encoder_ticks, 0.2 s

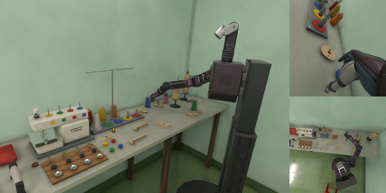R joints 44 50 -57 76 53 -41 -2, 580 -305 70, 10 -18 -98, 92 40 2, 51, tips 12 -4 105, 13 83 106, 5 37 62, -8 34 56, -18 33 50. Torso joints 721. Base. Camera 107 1169 625, 34 -89 -30, -93 -37 5
2547,2620,1405,2915,2656,1586,2026,51,12,-4,105,13,83,106,5,37,62,-8,34,56,-18,33,50,721,0,0,2048

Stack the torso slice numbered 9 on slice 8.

2583,2530,1369,2876,2560,1602,1969,52,12,-4,105,13,83,105,5,37,62,-8,34,56,-18,33,49,721,0,0,2048
